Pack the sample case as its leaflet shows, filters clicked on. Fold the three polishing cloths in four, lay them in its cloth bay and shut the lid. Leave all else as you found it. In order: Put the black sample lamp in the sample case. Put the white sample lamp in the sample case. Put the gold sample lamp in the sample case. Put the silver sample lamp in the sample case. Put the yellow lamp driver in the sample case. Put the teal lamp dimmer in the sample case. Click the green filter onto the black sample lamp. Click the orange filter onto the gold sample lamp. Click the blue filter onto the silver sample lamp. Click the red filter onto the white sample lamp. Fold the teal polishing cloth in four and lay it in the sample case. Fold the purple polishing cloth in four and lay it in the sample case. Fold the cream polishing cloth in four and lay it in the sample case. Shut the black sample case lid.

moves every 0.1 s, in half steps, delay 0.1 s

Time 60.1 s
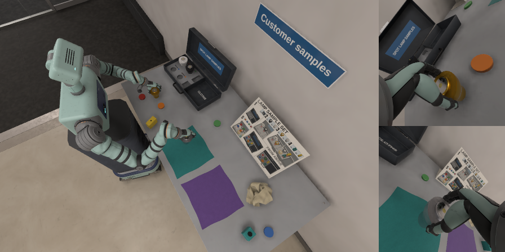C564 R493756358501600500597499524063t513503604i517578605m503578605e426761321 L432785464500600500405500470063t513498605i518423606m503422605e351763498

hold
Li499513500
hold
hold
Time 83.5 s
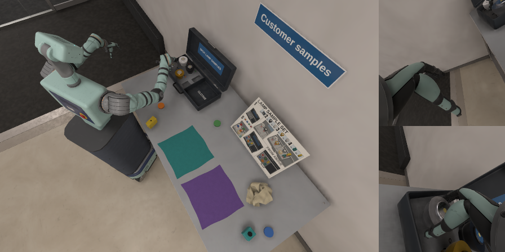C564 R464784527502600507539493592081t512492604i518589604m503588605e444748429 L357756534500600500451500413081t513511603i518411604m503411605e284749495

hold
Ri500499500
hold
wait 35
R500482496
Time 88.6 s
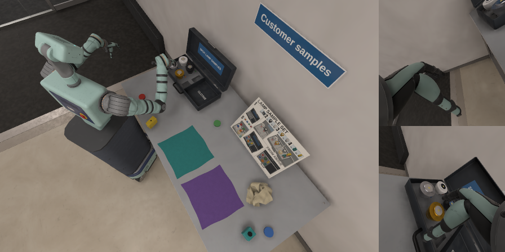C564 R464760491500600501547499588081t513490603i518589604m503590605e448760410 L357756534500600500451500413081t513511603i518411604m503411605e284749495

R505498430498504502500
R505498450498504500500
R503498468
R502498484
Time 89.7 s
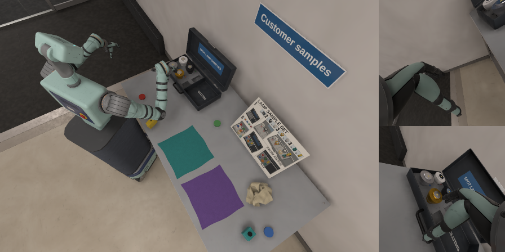C564 R466761479500600500549500587081t513490603i518589604m503590605e447763403 L357756534500600500451500413081t513511603i518411604m503411605e284749495

hold
hold
hold
B497500499
B487501495
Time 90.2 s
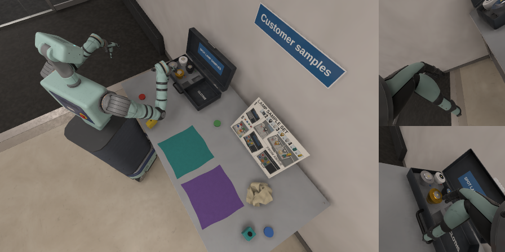C564 R466761479500600500549500587081t513490603i518589604m503590605e447763402 L357756534499600500451500413081t513511603i518411604m503411605e284749494

B473501489
B460502484
B450503481
B443503478
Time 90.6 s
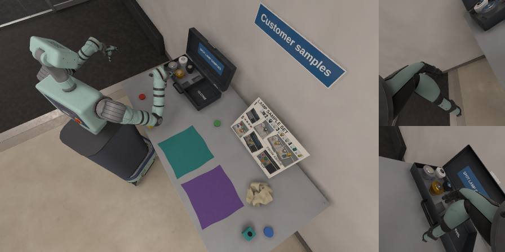C564 R460761460500600500553500585081t513490603i518589604m503590605e438763384 L354756520499600500447500415081t513511603i518411604m503411605e279749484

B440503477
B442504478
R502500504 B449503480
B457502483
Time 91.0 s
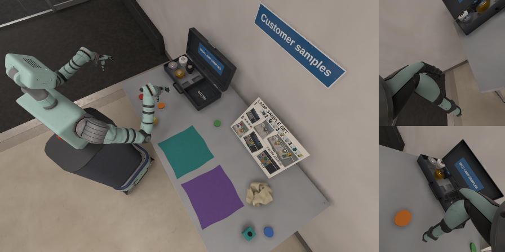C564 R450760431500600500558500581081t513490603i518589604m503590605e423763357 L348756497500600500442500419081t513511603i518411604m503411605e272749467

B469502488
B482501493
hold
hold
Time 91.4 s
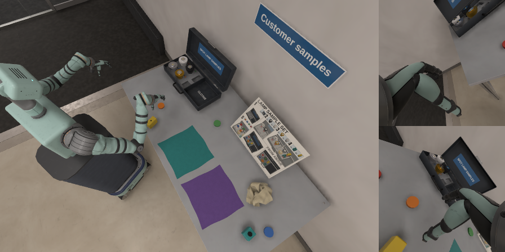C564 R445760421500600500560500580081t513490603i518589604m503590605e418763348 L345756489500600501440500420081t513511603i518411604m503411605e269749461

hold
hold
hold
hold
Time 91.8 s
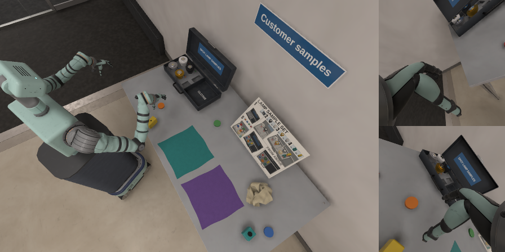C564 R447761422500600500560500580081t513490603i518589604m503590605e418763348 L346756491499600500440500420081t513511603i518411604m503411605e269749462

hold
hold
hold
hold
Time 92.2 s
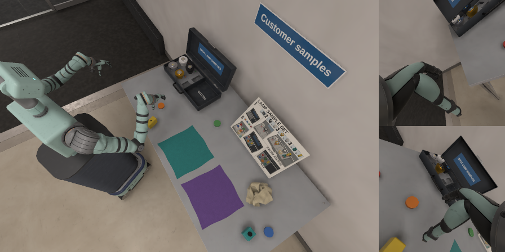C564 R446761422500600500560500580081t513490603i518589604m503590605e418763348 L346756491499600500440500420081t513511603i518411604m503411605e269749462

hold
R489496487
R482498476
R472504465
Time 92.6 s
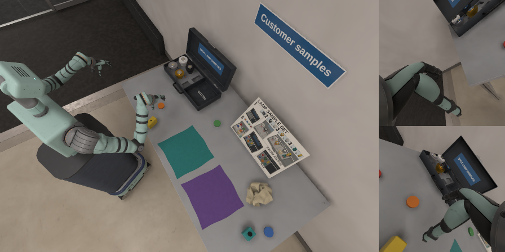C564 R445761419500600500560500580081t513490603i518589604m503590605e417764346 L346756490500600500440500420081t513511603i518411604m503411605e269749462

R465508454500502500500
R461516450
R459526451
R460536456
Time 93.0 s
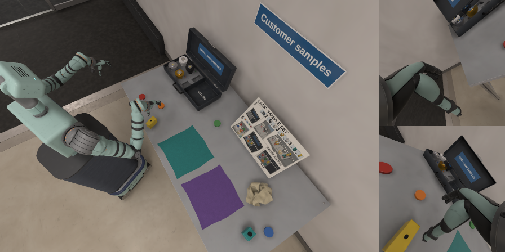C564 R436765409500600500561500579081t513490603i518589604m503590605e410770337 L346756490500600500440500420081t513511603i518411604m503411605e269749462

R464542462500502502500
R473546473
R482544484500500500500
R489534493
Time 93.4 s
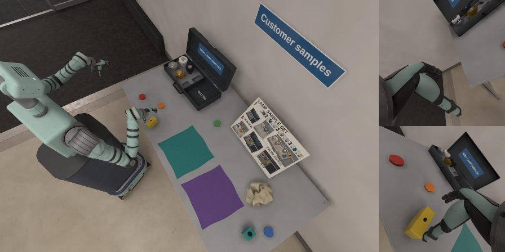C564 R430775404500600500562500579081t513490603i518589604m503590605e403773325 L346756490500600500440500420081t513511603i518411604m503411605e269749462

R494520495
R496508498
hold
hold
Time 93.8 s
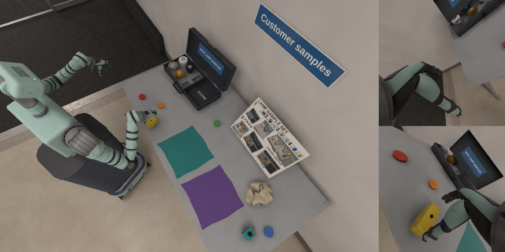C564 R429778403500600500562500579081t513490603i518589604m503590605e402773323 L346756490500600500440500420081t513511603i518411604m503411605e269749462

hold
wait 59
R500508498
R500522496
R498534496
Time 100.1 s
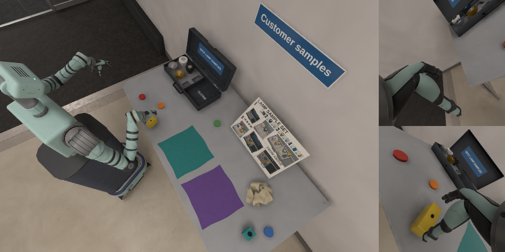C564 R430781403500600500562500579081t513490603i518589604m503590605e402773322 L346756490500600500440500420081t513511603i518411604m503411605e269749462

R498540498
R498534498
R498520498
R498508498
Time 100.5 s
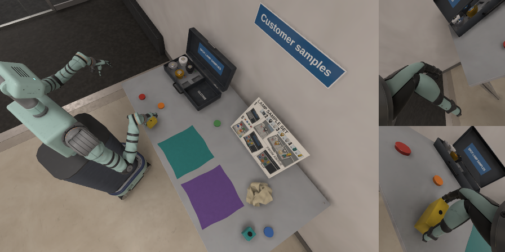C564 R429788403500600500562500579081t513490603i518589604m503590605e400773318 L346756490500600500440500420081t513511603i518411604m503411605e269749462

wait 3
Rt500507501m500498500
Rt500510501m500495500
Rt500509501
Rt500507501m500495500
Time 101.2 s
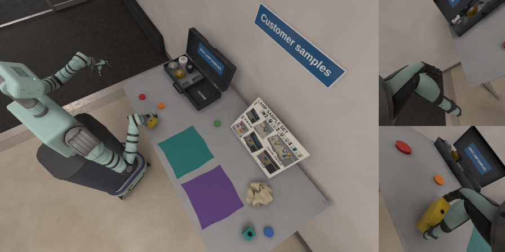C564 R429789403500600500562500579079t513497604i518589604m503587605e400773318 L346756490500600500440500420081t513511603i518411604m503411605e269749462

Rt500501500m500495500
R500498500m501500500
Rt500509501i500495502m500498500
Rt500519501i500490503m500496500
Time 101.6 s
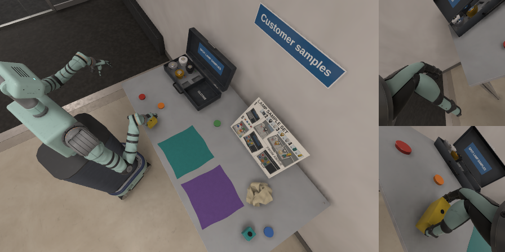C564 R430789403500600500562500579076t513498604i518589604m504584605e400773318 L346756490500600500440500420081t513511603i518411604m503411605e269749462

Rt501525500i499486504m500493501
Rm500492500
Ri499486503
Rm500492500
Ri500487503
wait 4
R500484498
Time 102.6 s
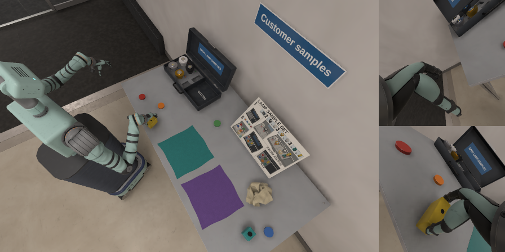C564 R429788403500600500562500579073t513500605i518587605m503584605e400773318 L346756490500600500440500420081t513511603i518411604m503411605e269749462

R502466500
R506446505500504500500
R511428513500510500500
R521426526500512500500
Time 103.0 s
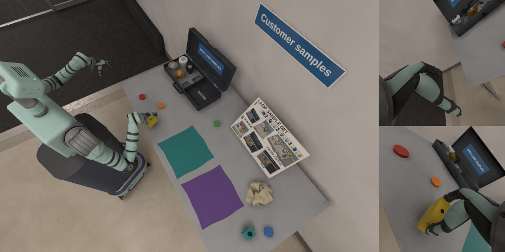C564 R431780404500600500563500577072t513500605i518587605m503584605e402773326 L346756490499600500440500420081t513511603i518411604m503411605e269749462

R530432539500514500500
R537442548500514500500
R540450555500512498500
R541462553500510498500
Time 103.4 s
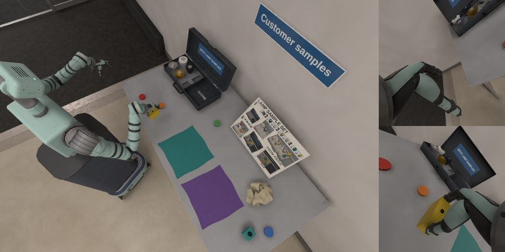C564 R438767413499600500571501571072t513500605i518587605m503584605e407770345 L346756491500600500440500420081t513511603i518411604m503411605e269749462

R536472544500508498500
R525482531500506498500
R516488520
R507492509502502500500
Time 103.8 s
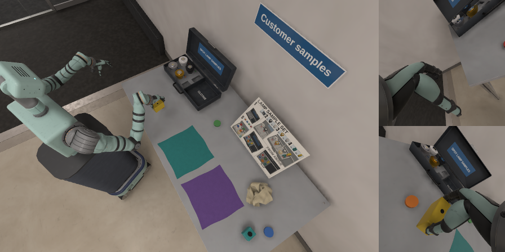C564 R445762423500600499575501567072t513500605i518587605m503584605e411765353 L346756491500600500440500420081t513511603i518411604m503411605e269749462

hold
Ri499489503
hold
hold
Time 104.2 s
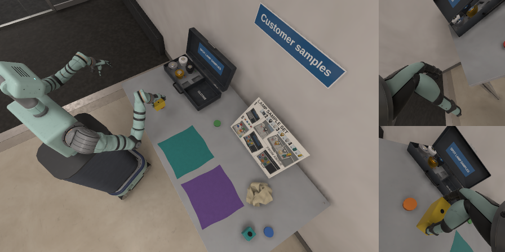C564 R445762423499600500575500566073t513500605i518587605m503584605e411765354 L346756490500600500440500420081t513511603i518411604m503411605e269749462

hold
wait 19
B501500500
B508499503
B520499508
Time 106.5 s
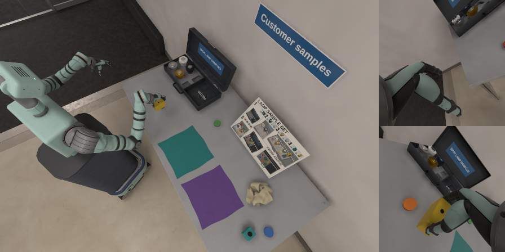C564 R445762424500600500575500566073t513500605i518587605m503584605e412765355 L346756491500600500440500420081t513511603i518411604m503411605e269749462

B533498512
B544498516
B552498519
Ri500490503m500491501 B557497520
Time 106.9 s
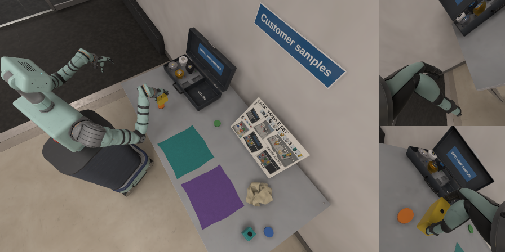C564 R453762441500600500572500569073t513500605i518587605m503584605e424765373 L350756503500600500443500418081t513511603i518411604m503411605e276749474

B557497520
B554497520
B548498518
B539498514
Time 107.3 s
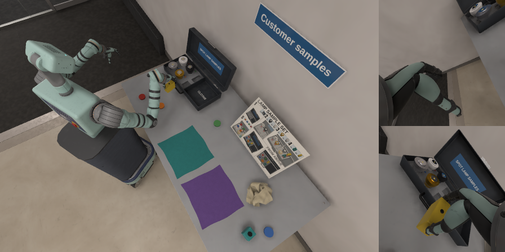C564 R463762469499600500568501574073t513500605i518587605m503584606e438765398 L358756525499600500449500414081t513511603i518411604m503411605e284749489

B527499510
B514499505
hold
hold
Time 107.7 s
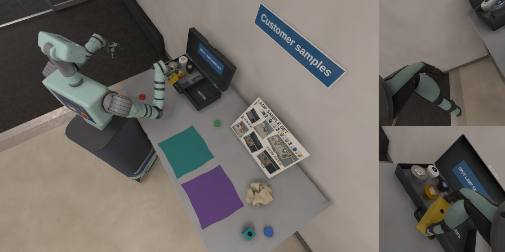C564 R467762480499600500566501575073t513500605i518587605m503584606e442766406 L360757534499600500451500413081t513511603i518411604m503411605e286749495

hold
hold
hold
hold
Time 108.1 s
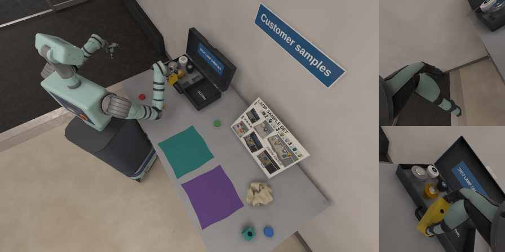C564 R466762479499600500566500575073t513500605i518587605m503584606e442765406 L359756533500600500451500413081t513511603i518411604m503411605e286749495

hold
hold
hold
hold
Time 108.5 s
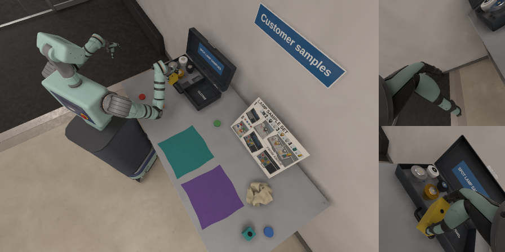C564 R466762479499600500566500575073t513500605i518587605m503584606e442765406 L359756533500600500451500413081t513511603i518411604m503411605e286749495

hold
hold
hold
hold
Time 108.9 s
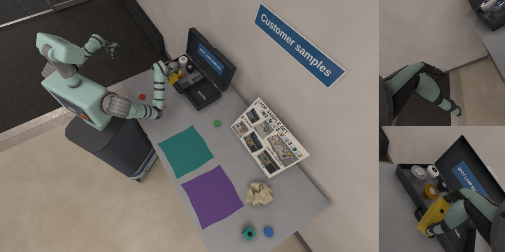C564 R467762479499600500566500575073t513500605i518587605m503584606e442765406 L359756533499600500451500413081t513511603i518411604m503411605e286749495

hold
hold
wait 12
Rt502523499i498490503m501492500
hold
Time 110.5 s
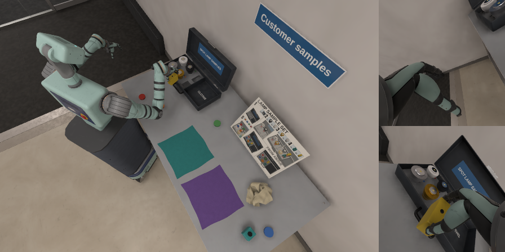C564 R466762479499600500566500575073t513500605i518587605m503584606e442765406 L359756533500600500451500413081t513511603i518411604m503411605e286749495

hold
hold
hold
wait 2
R502496498t499522499i500489503m501490500
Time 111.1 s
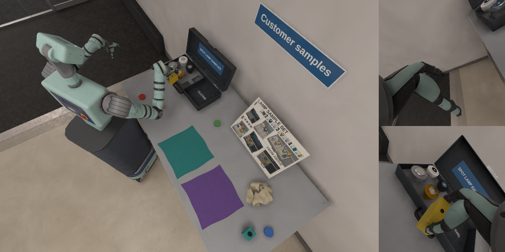C564 R466762479499600500566500575072t514501605i517588605m503584606e442765406 L359756533500600500451500413081t513511603i518411604m503411605e286749495

R512496501500502500500
R526496505502504500500
R543496509504508500500
R559498512504512500500
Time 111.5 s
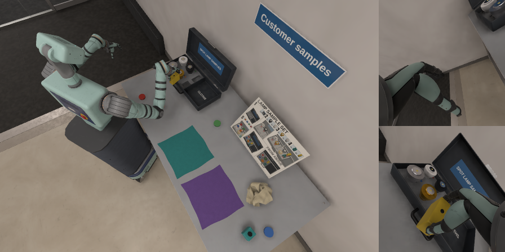C564 R472762481499600501568500573073t513501605i517588605m503584606e445763406 L359756533500600500451500413081t513511603i518411604m503411605e286749495

R569498517504512500500
R572498522504514500500
R570500523504514498500
R570502525506514499500
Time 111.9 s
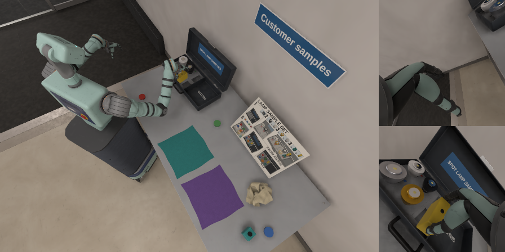C564 R488763486499600503576499566073t512501605i517588605m503584606e452758408 L359756533500600500451500413081t513511603i518411604m503411605e286749494

R567502529506516499500
R565502535504516498500
R562508539504510498500
R558514540504506498500
